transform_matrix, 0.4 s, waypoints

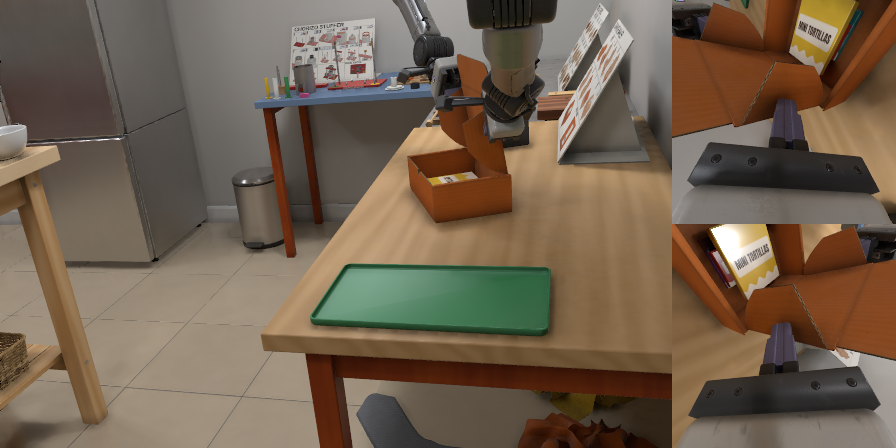R 36 -82 170, 0 82 -58, 0 58 82, 0. L 10 155 171, 17 -80 -58, -12 57 -81, 0. Base. Camera -218 -1288 469, -4 94 -35, 99 0 -12
right matrix: -1.000 -0.004 -0.002 0.036 -0.004 0.576 0.818 -0.082 -0.002 0.818 -0.576 0.170; gripper: 0.000
left matrix: -0.979 -0.115 0.169 0.010 -0.204 0.568 -0.797 0.155 -0.004 -0.815 -0.580 0.171; gripper: 0.000
base: 0.000 0.000 0.000

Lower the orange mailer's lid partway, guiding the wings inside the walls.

right matrix: -0.997 -0.041 -0.067 -0.014 -0.078 0.570 0.818 -0.085 0.005 0.821 -0.571 0.139
left matrix: -0.989 -0.085 0.119 -0.039 -0.146 0.571 -0.808 0.147 0.001 -0.817 -0.577 0.140
